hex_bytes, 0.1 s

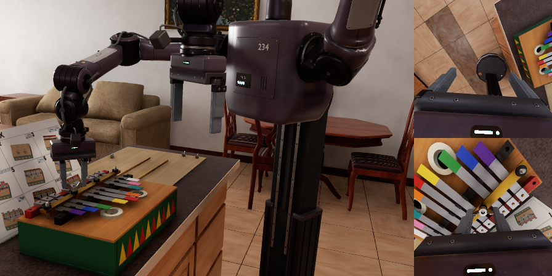R -348 386 990, 0 100 0, -87 0 -48, 41. L -16 138 703, 0 100 0, -63 0 78, 110. Base. Camera 548, 1 24 97, 100 -5 0

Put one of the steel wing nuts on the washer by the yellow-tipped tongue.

8008008008008008008758057FF802800800800000800800800
